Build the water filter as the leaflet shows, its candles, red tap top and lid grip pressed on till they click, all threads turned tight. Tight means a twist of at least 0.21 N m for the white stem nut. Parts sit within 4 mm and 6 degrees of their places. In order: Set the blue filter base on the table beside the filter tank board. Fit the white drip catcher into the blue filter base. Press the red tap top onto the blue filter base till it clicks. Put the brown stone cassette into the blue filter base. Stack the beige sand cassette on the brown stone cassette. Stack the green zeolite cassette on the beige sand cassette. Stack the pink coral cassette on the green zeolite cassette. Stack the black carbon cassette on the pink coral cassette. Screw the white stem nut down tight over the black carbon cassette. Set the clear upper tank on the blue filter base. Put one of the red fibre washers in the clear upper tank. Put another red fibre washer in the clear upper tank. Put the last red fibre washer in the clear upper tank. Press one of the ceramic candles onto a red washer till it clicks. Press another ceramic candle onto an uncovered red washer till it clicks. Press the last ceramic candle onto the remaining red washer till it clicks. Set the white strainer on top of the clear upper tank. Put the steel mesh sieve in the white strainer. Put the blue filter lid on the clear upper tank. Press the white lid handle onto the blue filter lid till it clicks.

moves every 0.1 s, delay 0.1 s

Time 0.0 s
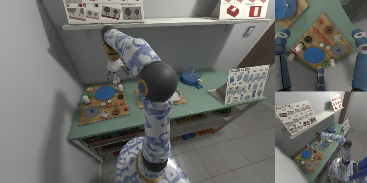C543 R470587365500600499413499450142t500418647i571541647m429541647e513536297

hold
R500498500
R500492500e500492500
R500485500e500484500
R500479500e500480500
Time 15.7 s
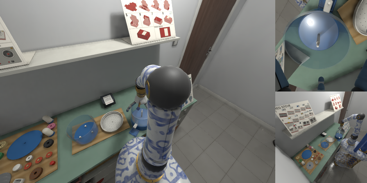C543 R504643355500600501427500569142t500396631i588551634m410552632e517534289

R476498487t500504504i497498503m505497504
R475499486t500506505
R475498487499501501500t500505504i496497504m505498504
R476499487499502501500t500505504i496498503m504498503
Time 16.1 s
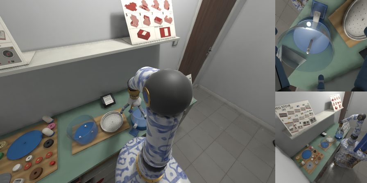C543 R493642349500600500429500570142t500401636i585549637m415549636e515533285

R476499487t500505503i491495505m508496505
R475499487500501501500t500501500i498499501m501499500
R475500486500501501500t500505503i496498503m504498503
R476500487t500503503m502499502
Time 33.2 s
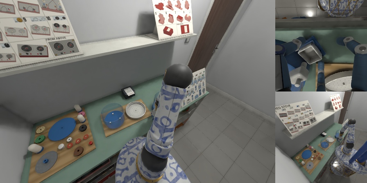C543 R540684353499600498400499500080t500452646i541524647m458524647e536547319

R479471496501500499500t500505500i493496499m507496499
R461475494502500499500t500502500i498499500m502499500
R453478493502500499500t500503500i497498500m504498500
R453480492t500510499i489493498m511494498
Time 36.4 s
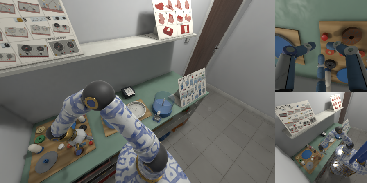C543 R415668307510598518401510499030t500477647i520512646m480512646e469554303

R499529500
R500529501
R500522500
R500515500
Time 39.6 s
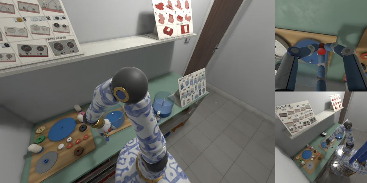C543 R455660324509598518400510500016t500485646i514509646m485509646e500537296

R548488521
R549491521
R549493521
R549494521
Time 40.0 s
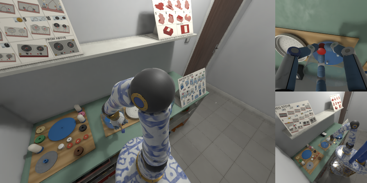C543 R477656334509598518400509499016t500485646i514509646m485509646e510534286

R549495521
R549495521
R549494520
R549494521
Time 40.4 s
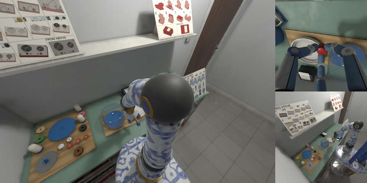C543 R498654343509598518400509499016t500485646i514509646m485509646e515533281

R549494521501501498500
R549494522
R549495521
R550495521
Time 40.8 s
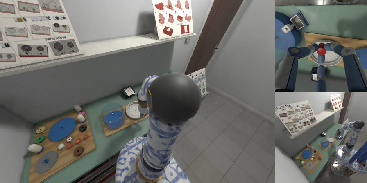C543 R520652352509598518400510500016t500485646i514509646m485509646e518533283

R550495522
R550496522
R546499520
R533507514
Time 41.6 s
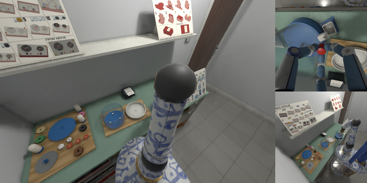C543 R546654363510598518401510500016t500485646i514509646m485509646e523535296

hold
R500502500499500500500t500511495i487493493m514492492
R501510499498500502500t500514493i484491490m518490489
R501519500497500503500i484490490
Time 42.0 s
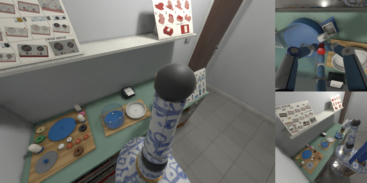C543 R546656363509598517400509500017t500485646i514509646m485509646e524536298

R501519500497500502500m518489489e510506518
R501515500e508504513
R500512499
R499510500
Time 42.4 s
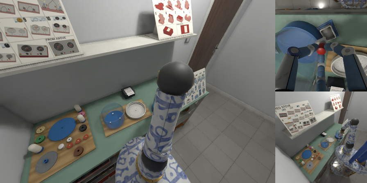C543 R546664363507599514400507500016t500485646i514508645m486509646e526538305

R500506500
hold
hold
hold
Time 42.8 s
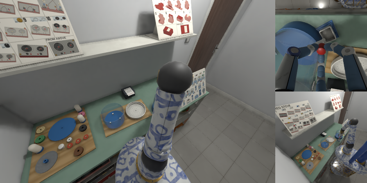C543 R546665363507599514400508500016t500485646i514508645m485509646e527539306

hold
R500503500t499514493
R500505500
R500507500t499515493i482490490m519489489
R500509500t499517491i480489487m522488486
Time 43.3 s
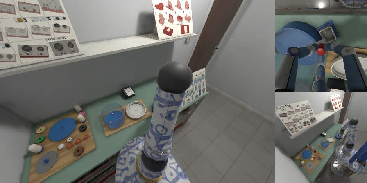C543 R546666363508599515400508500016t500485646i514508645m485508646e527539307

R500509500t500520490i478487486m524486485
Rt500521489i477487485m525486484
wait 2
R500504500t500511495i488493494m513492493
R500501500t500499500i499500500m501500500
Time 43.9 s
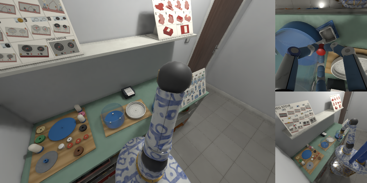C543 R546666363508599515400508500016t500485646i514508645m485508645e527539307

R500501500i501500500m499500500
Rt500499500i501501500m499501500
Rt500499500i501501500m499501500
Rt500498500i502501500m498501500
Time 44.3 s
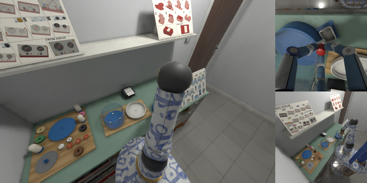C543 R546666363507599514400508500020t500483646i516509645m483510646e527539307

Rt500497499
R500497500t500498499
R500484500t500497500i501501500
R499470499i501501501
R493460496t500498501i502501501m499501500
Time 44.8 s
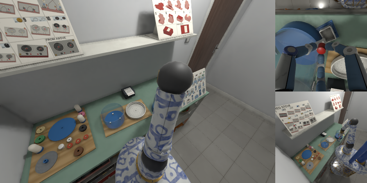C543 R546663363507599514400508500024t500480646i517510645m482510646e526538304

R486456494499499501500t500496500i504502501m497502500
R472470488498498501500t500496501i504502501m496503501
R459487482498497500500m497502501
R454499479498497500500t500495500i505503500m496503500
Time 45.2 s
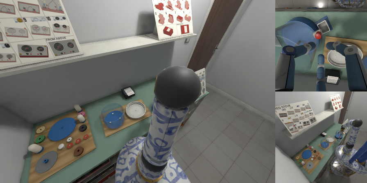C543 R537647359507599514400507498032t500475647i521512646m479512646e520533286

R452503478498497501500t500497500i503502500m498501500
R453505479498497501500t500494500i505503500m495503500
R453505479498496501500t500498500i502501500m498501500
R452505479498496502500t500494500i505503500m494503500
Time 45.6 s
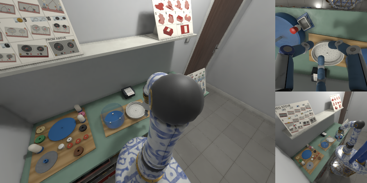C543 R519647350507599512400508494040t500472647i524514646m476514646e518533280

R452505478498497502500t500498500i502501500m498501500
R452505478497497501500t500494500i506504500m494503500
R452505478497496501500t500498500i502501500m498501500
R451505478498496502500t500494500i506504500m494504500
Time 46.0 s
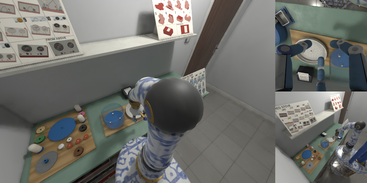C543 R495650339506599510401507488052t500466647i529517647m471517647e515533278

R450505478498496502500
R449505477498496502500t500496500i504502500
R448506477498497502500m498501500
R450507477498497501500
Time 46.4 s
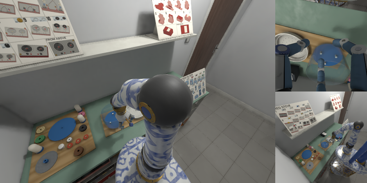C543 R476651331505600508402506483062t500461647i533520647m467520647e513533281

R450509477497496501500
R450511478497496502500
R449512477498496502500
R450512477498496502500
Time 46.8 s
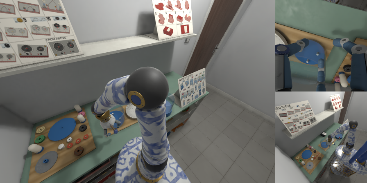C543 R452655320504600505403505477063t500461647i534520647m466520647e502537295

R449512477498496502500
R451512477498497502500
R451512477498497502500
R451512477498496502500
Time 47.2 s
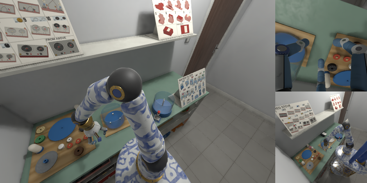C543 R432660311503600503404504472063t500461647i534520647m466520647e490542302

R450512477498496502500
R451512478499497502500
R453512479499497502500e466526504
R463510483499497502500
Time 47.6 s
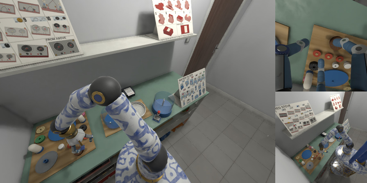C543 R408666300502600501406502467063t500461647i534520647m466520647e470555306

R474507487
R486503493499499501500
hold
R500500500500500501500
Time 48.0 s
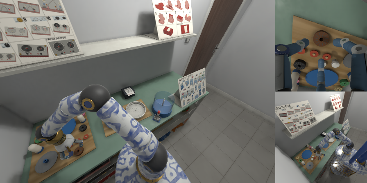C543 R398668295501600500407501465063t500461647i534520647m466520647e465559306

hold
hold
R500512501
R501524501
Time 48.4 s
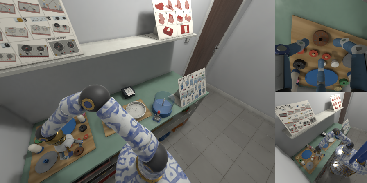C543 R398669295500600500406500465063t500461647i534520647m466520647e464560306

R500530500
R500530500t500503500i498499500m502499500
R500523500t500509500i493496500m507496500
R501516500t500502500i498499500m502499500
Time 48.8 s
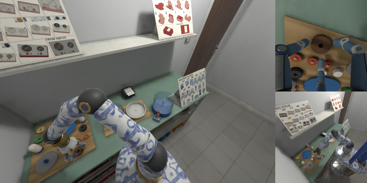C543 R398680295500600500406500465062t500461647i534519647m466520647e460565306

R501508500t500505498i493496498m507496498
Rt500504500i497498500m503498500
Ri496498500m504498500
Rt500501500i498499500m502499500
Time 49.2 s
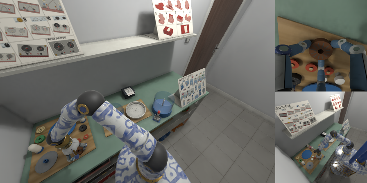C543 R398685295500600500406500465051t500467646i529517646m471517646e458567306

Rt500504498i493496498m507496498
Rt500508497i488493496m512493496
Rt500509497
Rm512493496
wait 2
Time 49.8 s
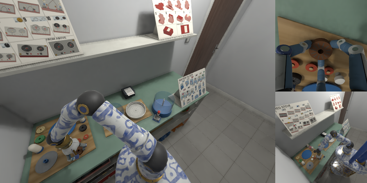C543 R398685295500600500406500465048t500468646i528516646m472516646e458567306

R502486501
R506473503
R520471511
R533473519
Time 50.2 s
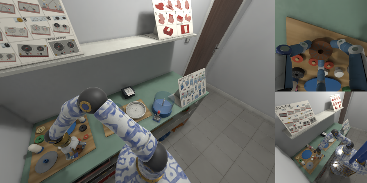C543 R400677297500600500407500465048t500468646i528516646m472516646e461563306

R540475523
R541478523
R542478524
R542478524
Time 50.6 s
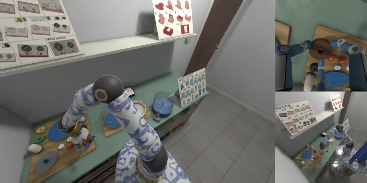C543 R420665308499600500407499465048t500468646i528516646m472516646e482548308

R542478524
R542478524
R542478524
R542478524i488495496
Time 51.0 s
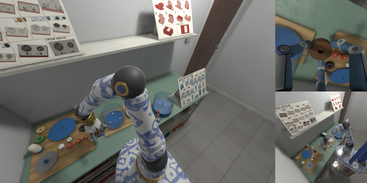C543 R438655318499600500407499464048t500468646i528516646m472516646e499539302

R543480524
R544482525
R545486526
R545490526
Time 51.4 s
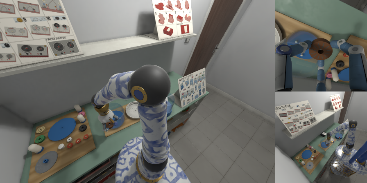C543 R457648329499600500407499464048t500468646i527516646m472516646e510535291

R546493526
R547494526500500498500
R546495526
R545495526
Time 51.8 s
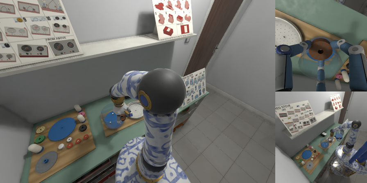C543 R475645339499600500407499464048t500468646i527516646m472516646e513534287

R546495526
R546495526
R546495526
R546496526
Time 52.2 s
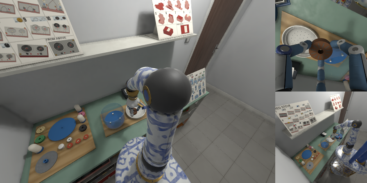C543 R498643352499600499407499464048t500468646i527516646m472516646e517534288

R546496526
R545495526
R545495526
R547495527
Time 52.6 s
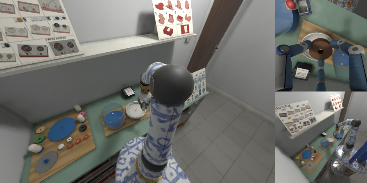C543 R518641364499600499407499464048t500468646i527516646m472516646e521535295

R547496527e519506520
R546498526
R546499526
R545500526
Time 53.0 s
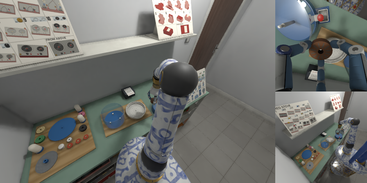C543 R539640375499600499407499464048t500468646i527516646m472516646e530539304

R544502526t500507498i489494496m513494495
R543503525
R535502520
R523501513
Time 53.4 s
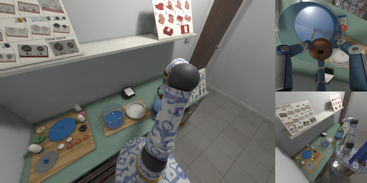C543 R557641386499600499407499464048t500468646i528516646m472516646e538545314

R512500507
hold
R500500500
hold
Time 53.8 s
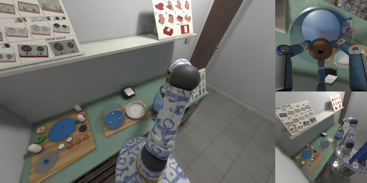C543 R560641388500600500407500464048t500468646i528516646m472516646e540546315

hold
hold
R500510500
R500519500
R500518501
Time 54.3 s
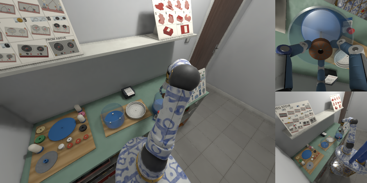C543 R560644388500600500407500464048t500468646i528516646m472516646e541547317

R500515500
R500517500
R500521500
R500526500
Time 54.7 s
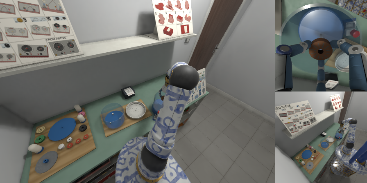C543 R560651388500600500407500464048t500468646i528516646m472516646e542548319

R500530500
R500532500
R500531500
R500525500
